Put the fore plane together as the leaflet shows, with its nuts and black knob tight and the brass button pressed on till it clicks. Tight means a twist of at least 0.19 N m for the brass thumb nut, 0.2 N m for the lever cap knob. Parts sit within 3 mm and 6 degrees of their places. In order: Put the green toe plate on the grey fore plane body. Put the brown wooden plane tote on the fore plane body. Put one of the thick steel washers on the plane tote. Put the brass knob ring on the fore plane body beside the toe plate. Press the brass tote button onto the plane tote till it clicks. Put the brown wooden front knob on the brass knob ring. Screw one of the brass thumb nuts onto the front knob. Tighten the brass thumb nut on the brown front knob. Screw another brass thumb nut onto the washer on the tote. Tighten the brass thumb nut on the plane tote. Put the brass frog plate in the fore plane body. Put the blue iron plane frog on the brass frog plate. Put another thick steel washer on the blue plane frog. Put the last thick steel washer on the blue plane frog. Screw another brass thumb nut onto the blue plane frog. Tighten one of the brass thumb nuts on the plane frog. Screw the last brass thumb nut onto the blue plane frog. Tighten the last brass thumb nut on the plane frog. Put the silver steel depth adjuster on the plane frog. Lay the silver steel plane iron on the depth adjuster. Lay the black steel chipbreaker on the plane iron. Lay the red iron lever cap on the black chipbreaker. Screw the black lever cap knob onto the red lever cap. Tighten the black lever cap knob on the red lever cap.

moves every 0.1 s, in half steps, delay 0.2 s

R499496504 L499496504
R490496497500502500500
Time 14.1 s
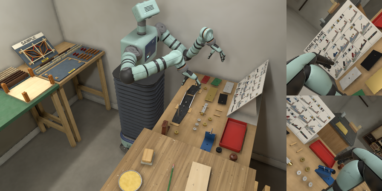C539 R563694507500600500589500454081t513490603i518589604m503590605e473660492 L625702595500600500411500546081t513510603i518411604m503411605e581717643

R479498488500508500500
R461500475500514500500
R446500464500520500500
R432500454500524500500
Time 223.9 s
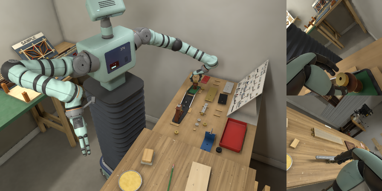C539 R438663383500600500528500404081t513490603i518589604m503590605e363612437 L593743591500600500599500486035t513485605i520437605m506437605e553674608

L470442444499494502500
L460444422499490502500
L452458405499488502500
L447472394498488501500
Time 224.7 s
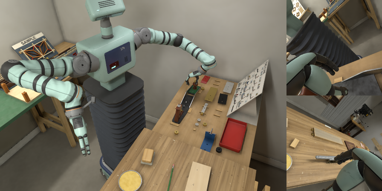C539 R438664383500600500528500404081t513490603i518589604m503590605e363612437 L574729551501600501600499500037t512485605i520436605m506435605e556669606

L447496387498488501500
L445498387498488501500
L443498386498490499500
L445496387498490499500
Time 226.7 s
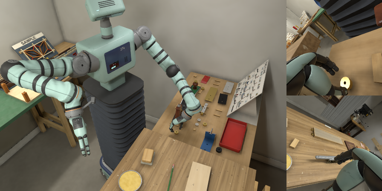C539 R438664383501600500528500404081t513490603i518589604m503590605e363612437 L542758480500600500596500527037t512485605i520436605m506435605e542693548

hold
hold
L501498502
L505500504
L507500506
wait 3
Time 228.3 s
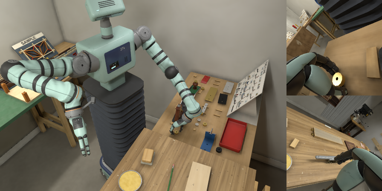C539 R438664383501600500528500404081t513490603i518589604m503590605e363612437 L543765481500600501596500528037t512485605i520436605m506435605e539693545

Lt500496500i500503500m500503500
Lt500494500i500505500m500505500
Li500505500m500505500
Lt500495500i500506500m500505500
Lt500495500i500505500m500506500
Lt500495500i500506500m500506500
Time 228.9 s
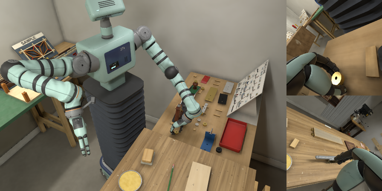C539 R438664383501600500528500404081t513490603i518589604m503590605e363612437 L543765481500600501596500528028t513480605i520440605m506440605e539693545

Lt500495500i500506500m500506500
Lt500496499i500502499m499502499
Lt501489497i499504499m499504498
Lt502483494i499506497m499506496
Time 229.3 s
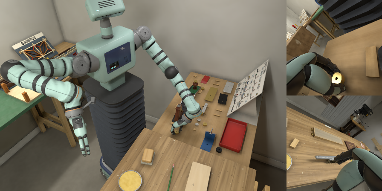C539 R438664383501600500528500404081t513490603i518589604m503590605e363612437 L543765481500600501596500528021t513478605i520445606m506444606e539693545

Lt501488496i499505498m500505497
Lt501490497m500505498
hold
hold
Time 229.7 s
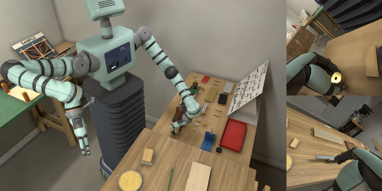C539 R438664383501600500528500404081t513490603i518589604m503590605e363612437 L543765481500600501596500528019t513476604i520445605m505444605e539693545

L499484504
L500472506500496500500
L503466511498492499500
L503462518498486499500
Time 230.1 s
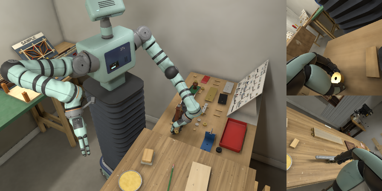C539 R438664383501600500528500404081t513490603i518589604m503590605e363612437 L543763481500600501596500528019t513476604i520445605m505444605e540693547

L504450528499476502500t500489497m500506498
L508436538499466502500t500488497i499506499
L511418549499456502500t501486496i499507498m500507497
L512406560499448502500m500508497
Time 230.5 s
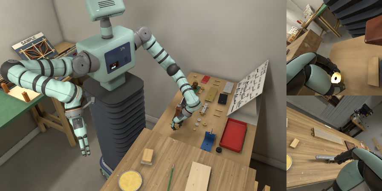C539 R438664383501600500528500404081t513490603i518589604m503590605e363612437 L544753485500600500591500542019t513476604i520445605m505444605e545694562

L512406562499446502500t502485495
L513414558499448502500
L513432558499452502500
L513454558499458502500
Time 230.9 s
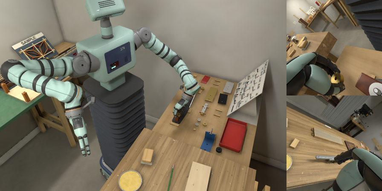C539 R438663383501600500528500404081t513490603i518589604m503590605e363612437 L547731499501600500564500577019t512476604i520445605m506444605e551689586

L512480551499468502500
L509502542499478502500
L505512526499488502500
L503514511502494501500t501491498i499505499m500505499
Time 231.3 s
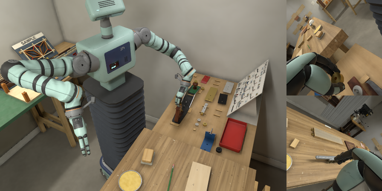C539 R438664383501600500528500404081t513490603i518589604m503590605e363612437 L549727510500600499543501590019t513476604i520445605m506444605e549685601

hold
L499500502
hold
hold
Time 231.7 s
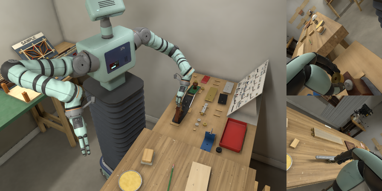C539 R438664383501600500528500404081t513490603i518589604m503590605e363612437 L549729511500600500540500591020t512477604i520445605m506444605e548686603

L499498510
L497500518
L498502514e491508510
L498502506e493510502
